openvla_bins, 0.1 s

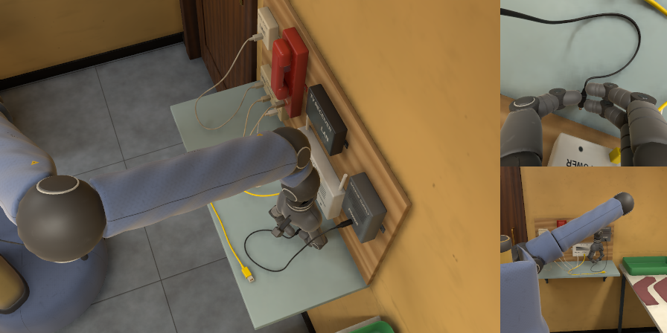R 116 156 1324, 6 47 88, -71 -60 37, 4, tips 0 -15 158, 15 12 160, -15 11 161. Base. Camera 1238, 0 -53 -85

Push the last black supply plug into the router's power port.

128 126 125 128 129 128 0 128 128 128 128 128 128 128 128 128 128 128 128
